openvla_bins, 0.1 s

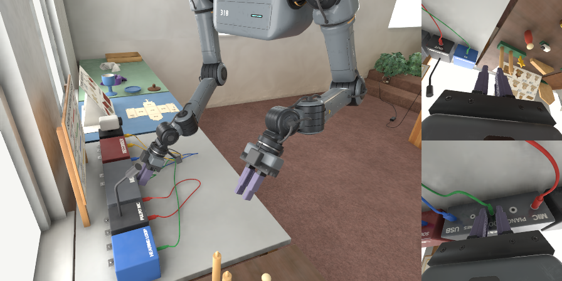R -260 148 1032, -50 83 23, 38 46 -81, 22. L 86 135 708, -46 89 8, 63 39 -67, 19. Base. Camera 699, 2 -87 -49

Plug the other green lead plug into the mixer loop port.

128 128 128 128 128 128 60 128 128 128 128 128 128 51 128 128 128
